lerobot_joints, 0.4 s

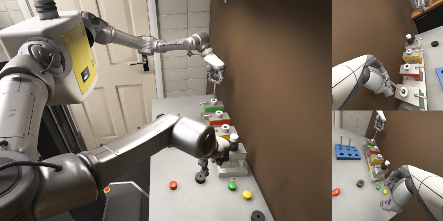R joints 31 83 -47 123 74 -40 4, 550 -343 1099, 0 0 -100, 71 71 1, 42, tips 14 21 134, 26 79 135, 7 80 136, -11 43 71. L joints 41 47 -36 103 64 -62 -3, 686 194 1100, 6 -5 -100, -64 77 -8, 0, tips 18 -43 122, 20 -61 123, 7 -48 68, -11 -46 60. Torso joints 922. Base. Camera 431 -769 1615, -1 82 -57, 100 -3 -7
{"right_j1.pos": 31.2, "right_j2.pos": 82.9, "right_j3.pos": -47.1, "right_j4.pos": 123.4, "right_j5.pos": 74.1, "right_j6.pos": -40.5, "right_j7.pos": 4.4, "right_grip.pos": 41, "right_thumb_x.pos": 13.8, "right_thumb_y.pos": 21.3, "right_thumb_z.pos": 133.9, "right_index_x.pos": 25.7, "right_index_y.pos": 79.2, "right_index_z.pos": 135.4, "right_middle_x.pos": 6.7, "right_middle_y.pos": 80.0, "right_middle_z.pos": 135.6, "right_ring_x.pos": -10.5, "right_ring_y.pos": 43.2, "right_ring_z.pos": 71.1, "left_j1.pos": 40.6, "left_j2.pos": 46.8, "left_j3.pos": -36.5, "left_j4.pos": 102.8, "left_j5.pos": 64.1, "left_j6.pos": -62.3, "left_j7.pos": -3.0, "left_grip.pos": 0, "left_thumb_x.pos": 18.4, "left_thumb_y.pos": -42.6, "left_thumb_z.pos": 121.8, "left_index_x.pos": 19.8, "left_index_y.pos": -60.9, "left_index_z.pos": 123.3, "left_middle_x.pos": 7.0, "left_middle_y.pos": -48.1, "left_middle_z.pos": 67.8, "left_ring_x.pos": -11.4, "left_ring_y.pos": -45.5, "left_ring_z.pos": 60.4, "t1.pos": 922.3, "forward.pos": 0.0, "left.pos": 0.0, "turn_left.pos": 0.0}

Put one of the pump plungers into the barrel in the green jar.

{"right_j1.pos": 31.3, "right_j2.pos": 82.8, "right_j3.pos": -47.1, "right_j4.pos": 123.3, "right_j5.pos": 74.2, "right_j6.pos": -40.6, "right_j7.pos": 4.3, "right_grip.pos": 41, "right_thumb_x.pos": 13.3, "right_thumb_y.pos": 21.5, "right_thumb_z.pos": 133.9, "right_index_x.pos": 25.7, "right_index_y.pos": 79.3, "right_index_z.pos": 135.4, "right_middle_x.pos": 6.7, "right_middle_y.pos": 80.2, "right_middle_z.pos": 135.2, "right_ring_x.pos": -10.6, "right_ring_y.pos": 43.7, "right_ring_z.pos": 70.6, "left_j1.pos": 37.4, "left_j2.pos": 43.9, "left_j3.pos": -38.6, "left_j4.pos": 98.4, "left_j5.pos": 61.3, "left_j6.pos": -57.5, "left_j7.pos": -6.6, "left_grip.pos": 0, "left_thumb_x.pos": 19.0, "left_thumb_y.pos": -53.2, "left_thumb_z.pos": 117.2, "left_index_x.pos": 21.2, "left_index_y.pos": -49.6, "left_index_z.pos": 118.3, "left_middle_x.pos": 7.0, "left_middle_y.pos": -48.1, "left_middle_z.pos": 67.8, "left_ring_x.pos": -11.5, "left_ring_y.pos": -45.5, "left_ring_z.pos": 60.4, "t1.pos": 922.0, "forward.pos": 0.0, "left.pos": -0.1, "turn_left.pos": 0.0}
